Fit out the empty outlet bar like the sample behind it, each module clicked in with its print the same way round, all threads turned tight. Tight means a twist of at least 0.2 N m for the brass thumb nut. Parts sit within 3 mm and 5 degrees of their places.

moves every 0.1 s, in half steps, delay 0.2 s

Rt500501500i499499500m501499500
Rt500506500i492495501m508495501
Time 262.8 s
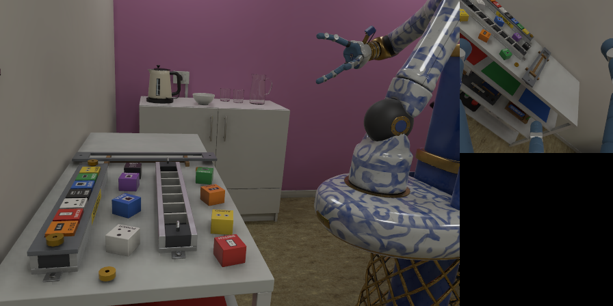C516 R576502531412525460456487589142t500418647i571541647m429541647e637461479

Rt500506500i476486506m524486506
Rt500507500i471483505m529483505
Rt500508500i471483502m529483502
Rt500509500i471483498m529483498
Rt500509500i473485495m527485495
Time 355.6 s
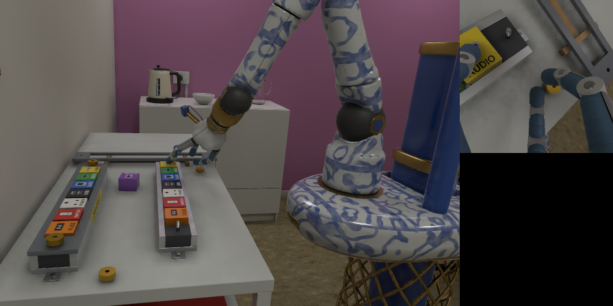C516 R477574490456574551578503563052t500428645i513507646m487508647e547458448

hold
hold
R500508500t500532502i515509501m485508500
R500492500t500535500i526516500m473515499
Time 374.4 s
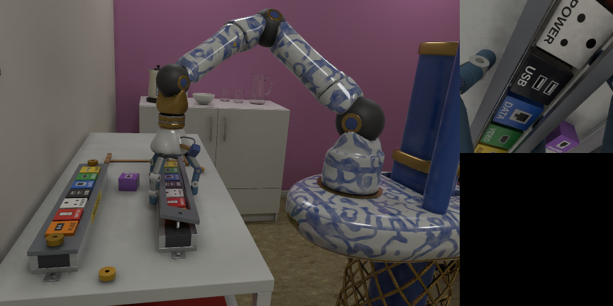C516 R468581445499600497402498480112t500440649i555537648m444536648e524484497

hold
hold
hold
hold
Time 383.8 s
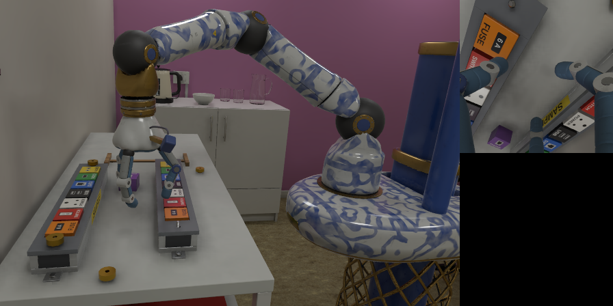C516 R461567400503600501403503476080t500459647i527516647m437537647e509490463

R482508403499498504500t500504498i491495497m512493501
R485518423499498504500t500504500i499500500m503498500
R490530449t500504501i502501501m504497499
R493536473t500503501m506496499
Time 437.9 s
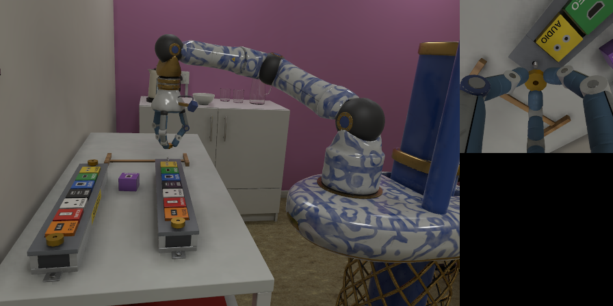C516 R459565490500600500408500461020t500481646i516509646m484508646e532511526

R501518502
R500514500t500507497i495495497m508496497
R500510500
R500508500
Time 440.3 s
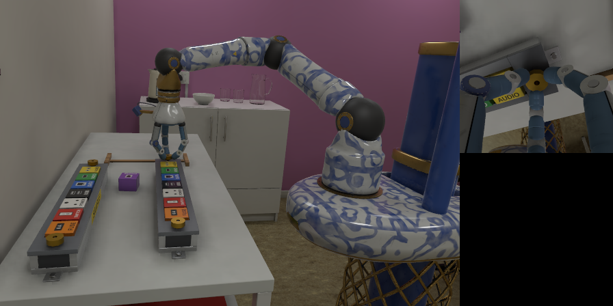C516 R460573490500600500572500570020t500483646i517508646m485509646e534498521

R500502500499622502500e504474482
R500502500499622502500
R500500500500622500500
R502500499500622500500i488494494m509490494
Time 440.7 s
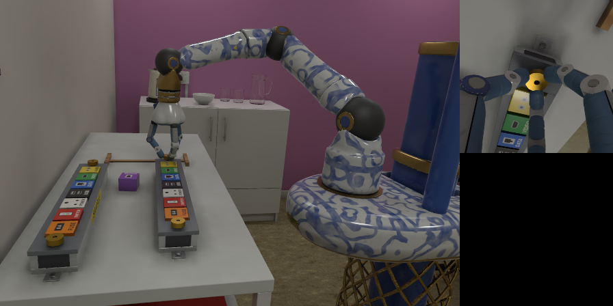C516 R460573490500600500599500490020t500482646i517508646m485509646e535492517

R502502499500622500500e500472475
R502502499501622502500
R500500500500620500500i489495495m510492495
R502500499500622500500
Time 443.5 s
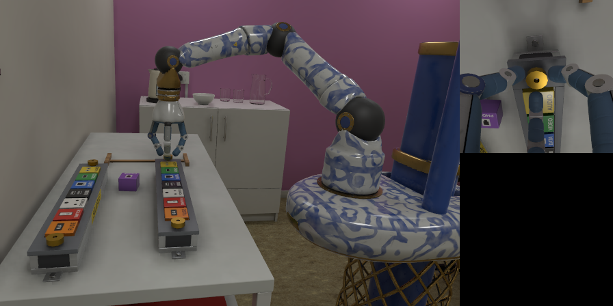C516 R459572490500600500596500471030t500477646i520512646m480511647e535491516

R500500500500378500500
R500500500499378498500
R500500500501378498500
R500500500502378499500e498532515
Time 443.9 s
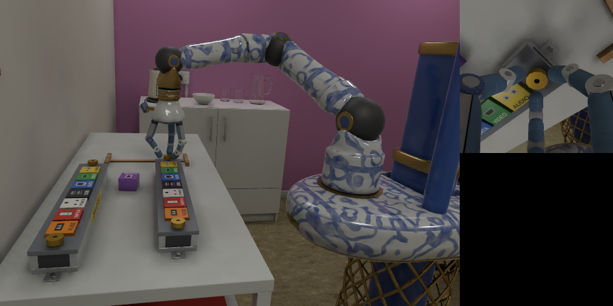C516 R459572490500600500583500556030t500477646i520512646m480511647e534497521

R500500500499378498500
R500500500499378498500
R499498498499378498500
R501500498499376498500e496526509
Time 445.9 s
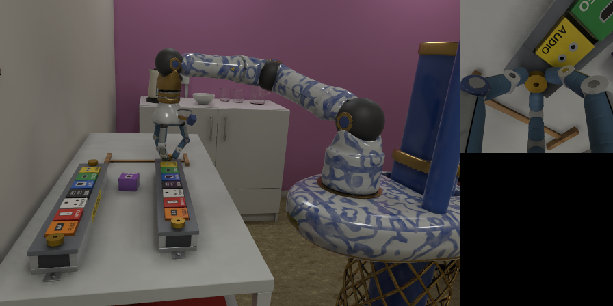C516 R460574490501600500403501474022t500482647i516509647m482510647e532515527

R498502501499620502500t500509495i488494493m512493494
R500500500499622502500t500510495i486494493m512493494e505480497
R500500500499622502500
R500498500501620502500i487494494
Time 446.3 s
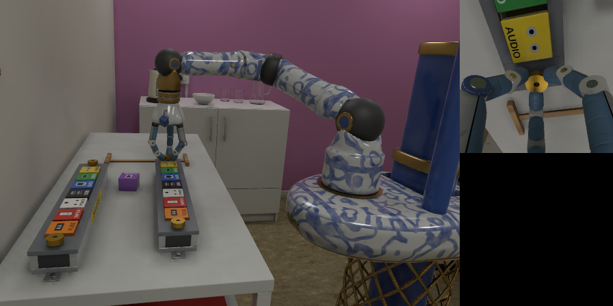C516 R460574490500600500418501557020t500482647i516508646m483509646e533510526

R501498502501620502500e504476493
R501498502500622500500
R501500502499624502500
R500500500501622502500
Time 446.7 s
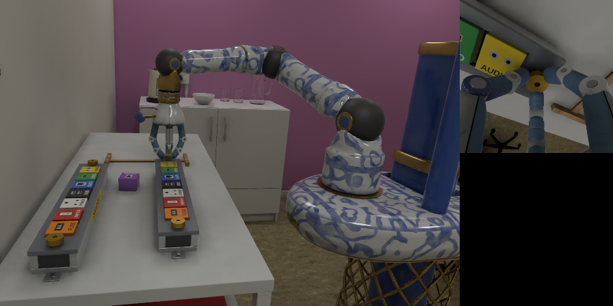C516 R460574490500600500490500600020t500483646i516508646m484509646e534506525

R500498500501622502500e503472487
R500500500499620502500i486495493m510493495
R502500499499622502500
R502498499500622500500
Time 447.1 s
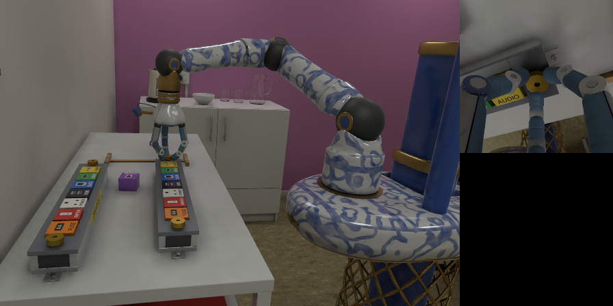C516 R459574490500600500571500570020t500483646i516508646m484509646e534500522

R500498500500622500500e499472480
R500498500501622502500
R502500499501622502500
R501500498500622500500
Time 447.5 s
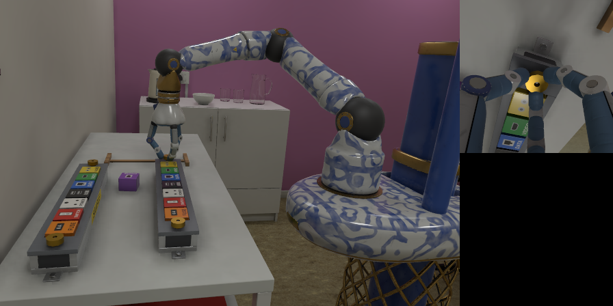C516 R459574490500600500599500490020t500482646i516508646m484509646e535493518

R499498498498620501500e497474474
R499498498501622502500
R500500500501622502500
R499500498500620500500e497476472
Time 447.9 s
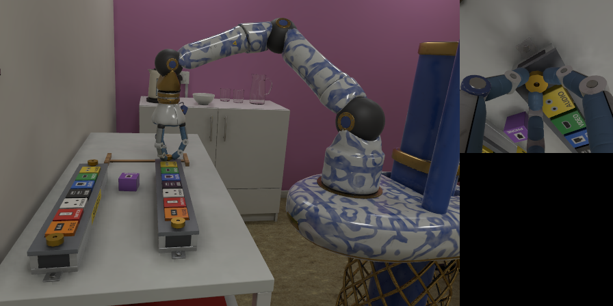C516 R459574491500600500555500417019t500482646i515508646m484508646e534487513

R499498498500622500500m510495495
R499500498500620500500
R499498498501622502500
R498498501501612502500e497482474
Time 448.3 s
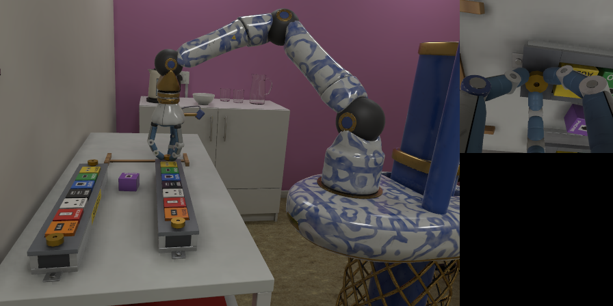C516 R460574491501600500470501405020t500482646i515508646m484508646e534481506

R498500501500572500500
hold
hold
R498498499501500502500
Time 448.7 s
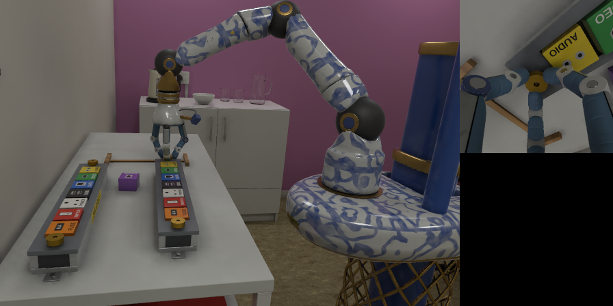C516 R460574491501600500413501450020t500482646i515508646m484508646e533477501

hold
hold
R498494501t500508497i490496496m508497497
R499492502500490500500t500503499i497499499m503499499
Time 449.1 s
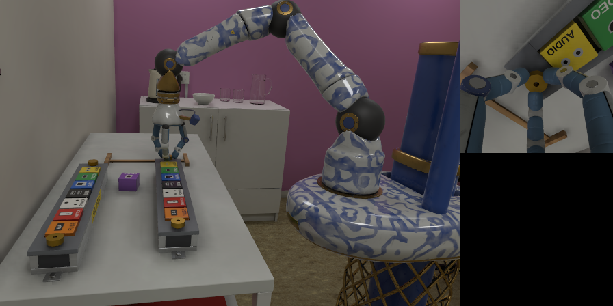C516 R459574491500600501412500453020t500482646i515508646m484508646e533477500

R499492502499450498500t500499500i501500500m499500500
R500492500499404498500t500499500m499501500
R500496500500382500500t500498500i501500499m498501500
R501498502500376500500t500497499i502500499m498502499e506526538
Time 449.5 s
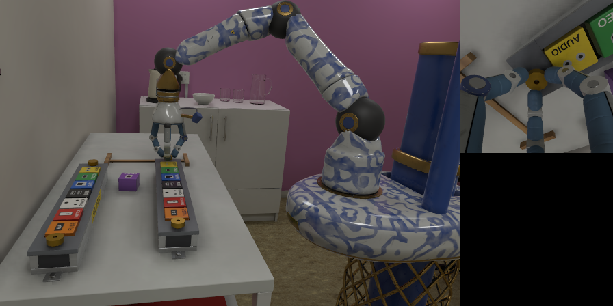C516 R459573491501600500425501433023t500481647i517510647m483508646e534477501

R500500500499378498500t500497500i502501500m498501500
R500502500499378498500i502502500m499501500
R501500498500378500500m499502500
R502500499500380500500t500499500i501501500m499502500e504530532
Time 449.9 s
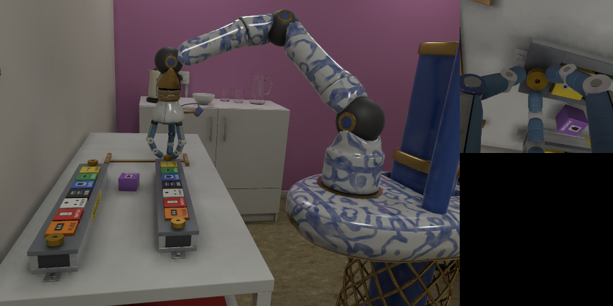C516 R459572491500600500505500400027t500478646i519510646m481510646e535482508

R500500500500378500500
R501500502501378498500m499501501
R500500500501378498500
R500500500500376500500e499534527
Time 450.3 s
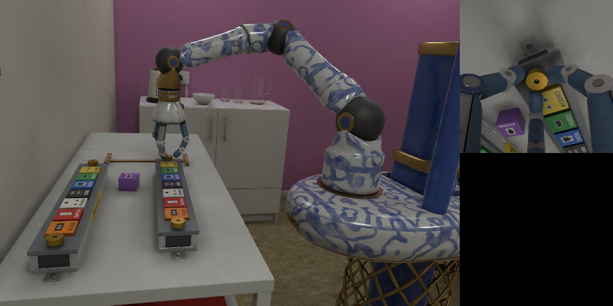C516 R459573491500600500580500441030t500477647i520511646m480511646e535488515

R500500500500376500500
R500500500500378500500
R499500498499380498500e499534519
R500500500499378498500
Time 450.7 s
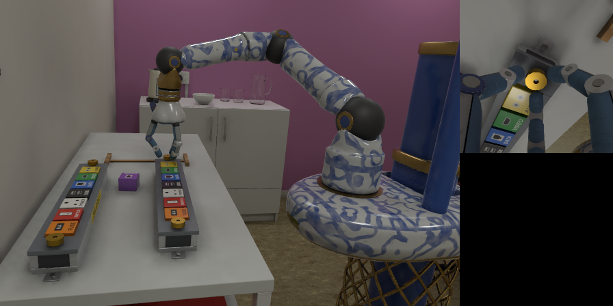C516 R460573491499600500597501525031t500477647i520511646m479512647e535495520

R500500500501378498500
R499500498502378499500e495530514
R500500500500378500500
R500500500499378498500
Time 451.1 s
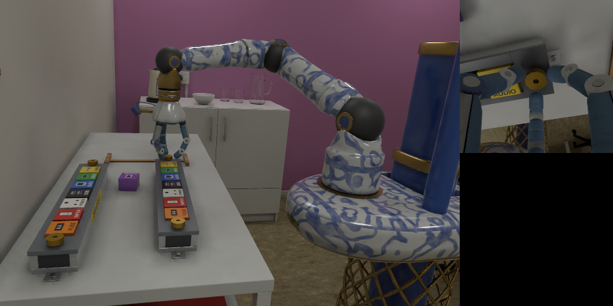C516 R460573490500600500541500591031t500477647i520511646m479512647e534501523

R502500499501378498500e494528508
R499500498501378498500
R500500500499378498500
R500498500499378498500
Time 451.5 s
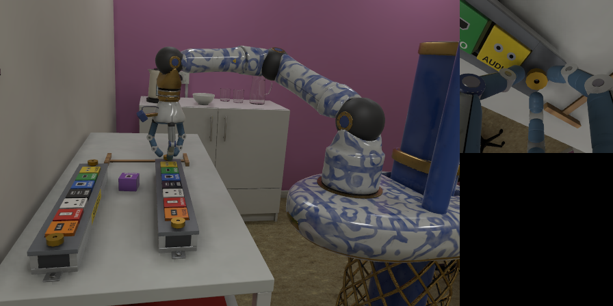C516 R460573490500600500456500590031t500477647i520511646m479512647e533507525

R500500500500376500500e496528507
R500500500502376499500
R502504499501378498500
R501506498501386498500
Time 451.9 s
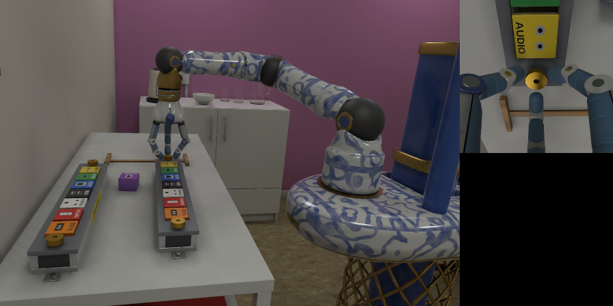C516 R460573490500600499403500522031t500477647i520511646m479512647e533512527

R500504500499428498500e494518502
R500502500500472500500
hold
Ri501500500
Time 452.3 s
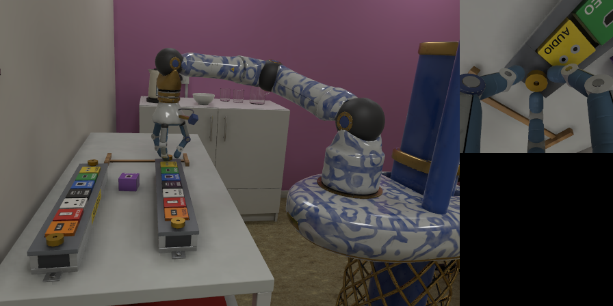C516 R460574490501600500409501458031t500477647i520511646m479512647e532516528

Rt500503500i498499500m503498500
R500500500500504500500t500509500i493496500m508496500
R500500500500516500500t500502499i498499499m503499499
R500500500500556500500t500505498i494496498m507496497
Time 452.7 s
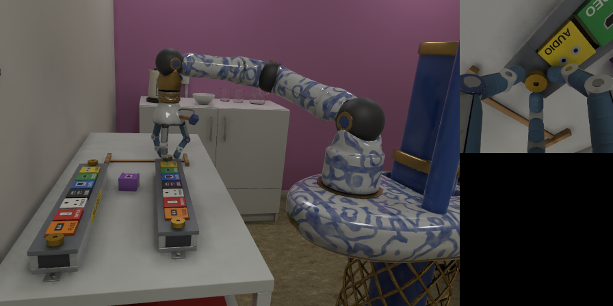C516 R460574490500600500409500458028t500478647i519511646m481511647e532517528

R498500501500596500500t500508496i491495495m510493494
R500500500501616502500i490495496m510493495e503484497
R500500500501620502500t500508497i489496495m510492495
R501500502499622502500
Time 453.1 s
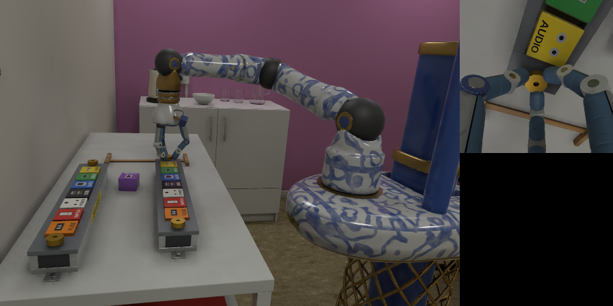C516 R460574490501600500400501505020t500482646i516507646m485510646e532514527

R501500502499622502500i489497495e505480497
R501498502499622502500m510492494
R500500500498622501500
R502500499500622500500e504476493
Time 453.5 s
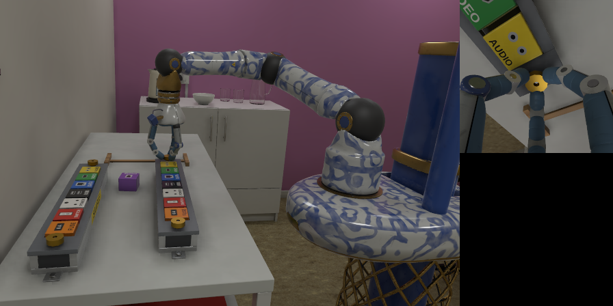C516 R460574490500600500441500580019t500483646i516508645m485510646e533510526

R500500500501622502500
R500500500501620502500
R502498499501620502500i488498495m509491494e506474490
R502500499501620502500
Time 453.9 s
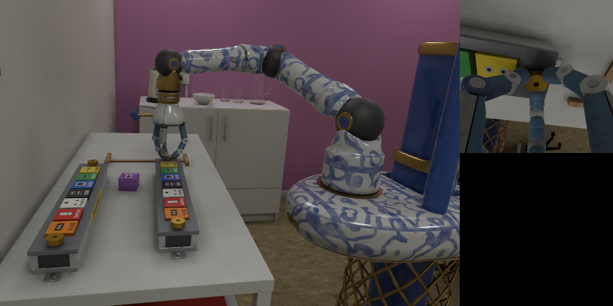C516 R459574490500600500525500597019t500482646i516508645m484510646e534505524

R502500499499622502500
R502498499499620502500
R500500500500622500500e500472484
R500500500500622500500
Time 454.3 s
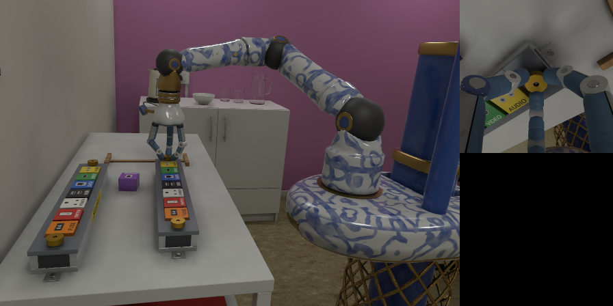C516 R459574491499600500590501543019t500482646i515508645m484509646e535499522

R499500498501622502500
R499498498501622502500e500470477
R499500498500622500500
R499500498498622501500
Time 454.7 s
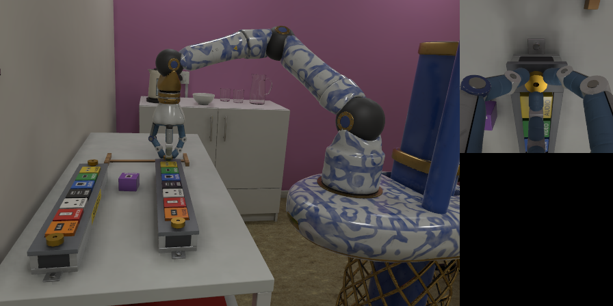C516 R460574491499600501591501458020t500483646i515509645m484509646e535492518

R499498498501622502500
R498500499501620502500e497474472
R498500501501622502500
R498498501501622502500
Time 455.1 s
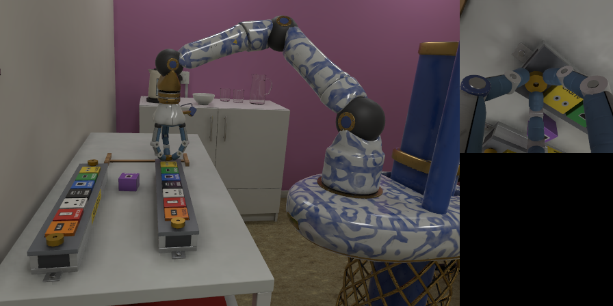C516 R460574491500600501525501403020t500483646i515509645m484509646e535486512

R498498501500622500500
R496500501498622501500e495482472
R496500501501614502500
R497498503501572502500
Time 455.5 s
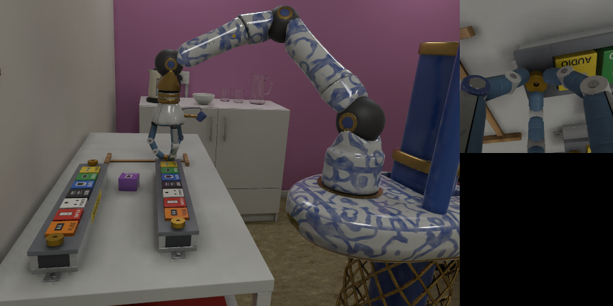C516 R460574490501600500441501420019t500482646i515509645m484509646e534480505

R499498502500528500500
hold
Rt500508496m509492495
Rt500506497i492497497m507494497
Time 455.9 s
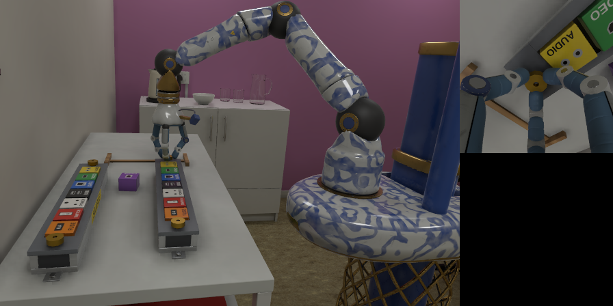C516 R460574490501600500412501452020t500482646i515509645m484509646e533478501

R499494502t500502499i497499499m503498499
R498490501500490500500t500499500i501500500m499500500
R500490500500450500500t500499500i501501500m499500500
R500494500500408500500t500499500i501501500m498501500e505516528
R500498500500384500500t500498500i502501500
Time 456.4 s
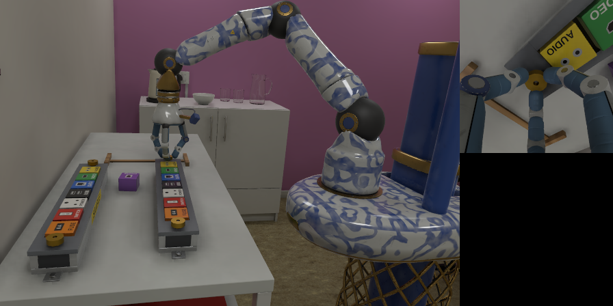C516 R459573490501600500413501450022t500481646i516509646m483509646e534478501

R500500500500380500500t500497500i502502500m499501500
R500500500500380500500i502502500m499501500
R500500500501382498500t500498500m499501500e503530532
R500500500501382498500i502501500
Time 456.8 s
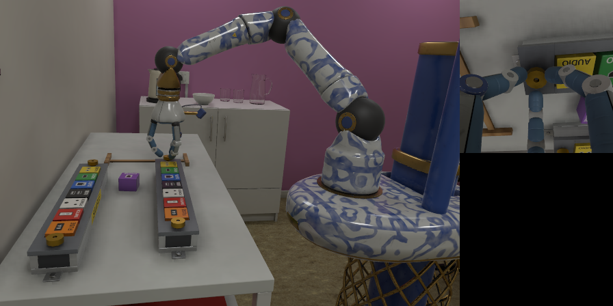C516 R459572490500600500471500404025t500479646i518510646m482510646e535481507

R500500500500380500500i501500501
R502500499500382500500
R502500499500380500500e501532529
R500500500499382498500
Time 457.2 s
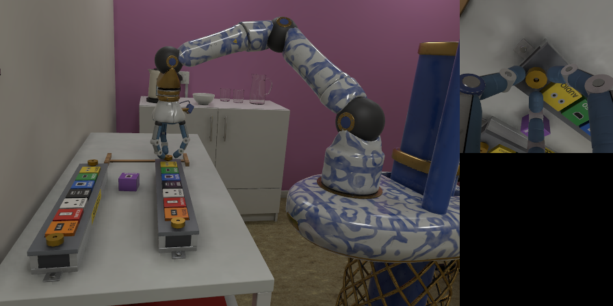C516 R459572490500600500554500416029t500477646i519511646m481511646e535487514

R501500502499382498500
R500500500502382499500
R499500498502382499500e497534521
R500500500499380498500
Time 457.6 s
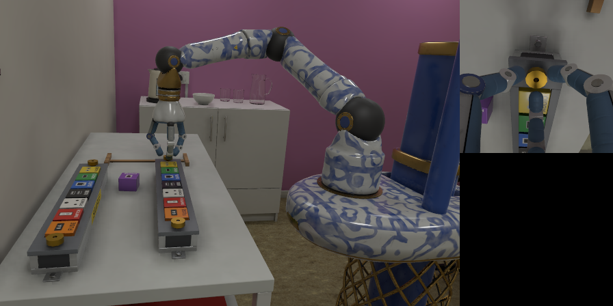C516 R460572490500600500599500487029t500477646i520511647m481511646e535494519

R501500502499382498500
R500500500500382500500
R499500498500380500500e495530512
R500500500501380498500
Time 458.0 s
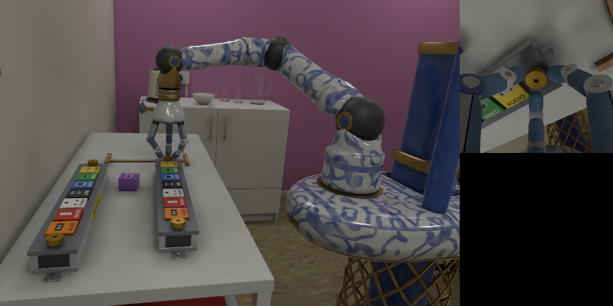C516 R460572490500600499575501567029t500477646i520511647m481511646e535500523

R500500500501380498500
R500500500499380498500e496528509
R500500500500380500500
R500500500500380500500
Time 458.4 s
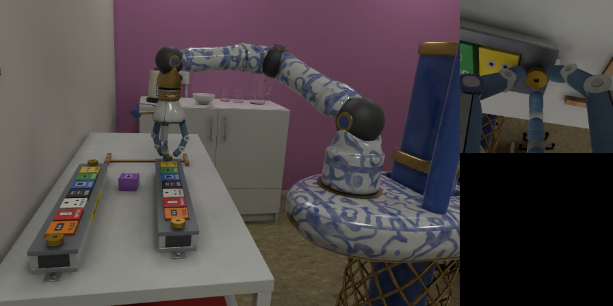C516 R460572490500600500497500600029t500477646i520511647m481511646e534506525

R502500499501380498500e495522505
R500500500501380498500
R500500500501382498500e493524504
R500504500501382498500
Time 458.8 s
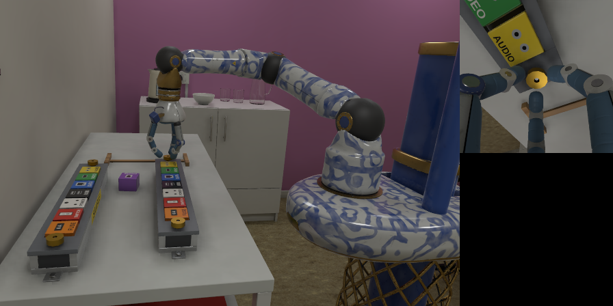C516 R460572490500600500422500562029t500477646i520511647m481511646e533511527

R499508498499388498500
R499506498500428500500
hold
R500500500
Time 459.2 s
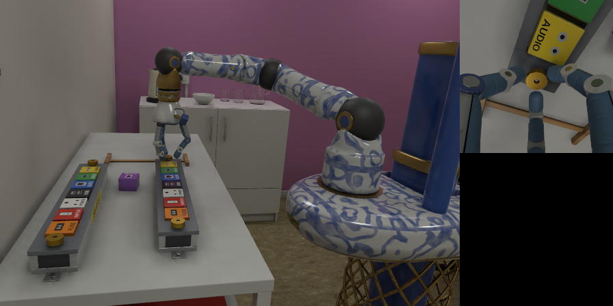C516 R460573490501600500402501483029t500477646i520511647m481511646e532515527

hold
Rt500502501i497498500m502499501
R500502500500504500500t500508501i495497500m506497501
R501504502500514500500t500507500i495497500m504498500
R501504502500552500500t500506500i495497500m505497500e500500500
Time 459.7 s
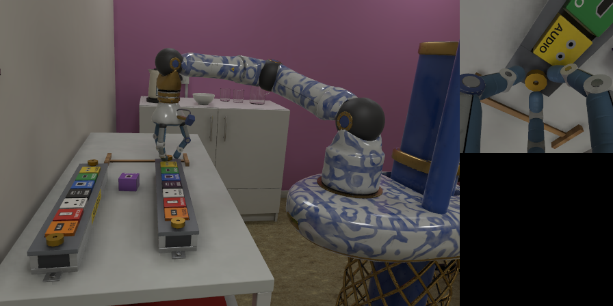C516 R460574490500600500404500471028t500477646i519511647m481511646e532516527

R500502500500592500500t500504498i495497498m504497498
R500502500498614501500t500507496i490495494m509493495
R500502500499620502500t500510494i486493491m513490492e506484498
R502500499501620502500
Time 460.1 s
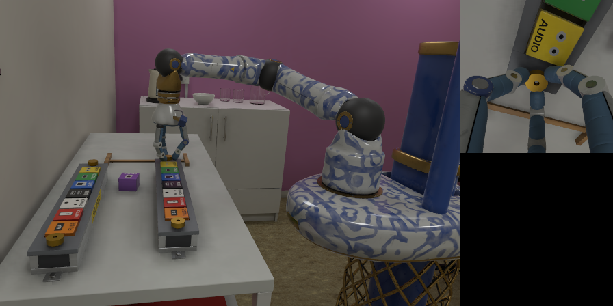C516 R460574490501600500400501506021t500482648i517509648m484510648e532515527

R500500500501620502500i487493493
R500500500499618502500m511491494e505482497
R500500500499618502500
R500500500499618502500
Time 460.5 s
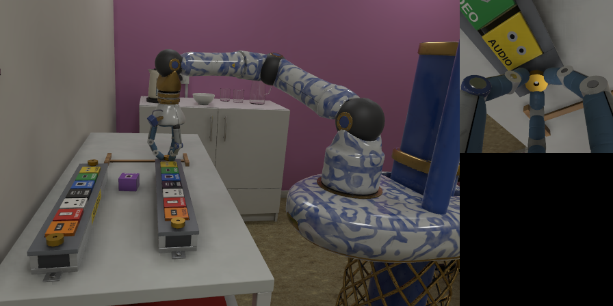C516 R460574490500600500441500581019t500483646i516509646m485510647e533510526

R500500500501618502500e504476493
R500500500501618502500
R500500500498620501500
R500500500499620502500e503474489
